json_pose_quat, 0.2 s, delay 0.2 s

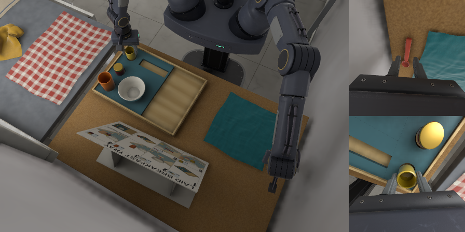R 324 -318 841, 0 0 -100, 41 -91 0, 44. L 554 433 829, -39 20 -90, -11 -98 -17, 30. Base. Camera 879 165 1792, -33 -17 -93, -38 92 -3
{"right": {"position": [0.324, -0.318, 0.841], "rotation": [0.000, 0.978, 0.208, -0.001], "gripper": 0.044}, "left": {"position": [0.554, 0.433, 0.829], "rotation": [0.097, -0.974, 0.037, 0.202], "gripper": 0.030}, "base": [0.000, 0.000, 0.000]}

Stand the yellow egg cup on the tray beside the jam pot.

{"right": {"position": [0.324, -0.319, 0.824], "gripper": 0.037}, "left": {"position": [0.541, 0.439, 0.802], "rotation": [0.098, -0.973, 0.042, 0.205]}}
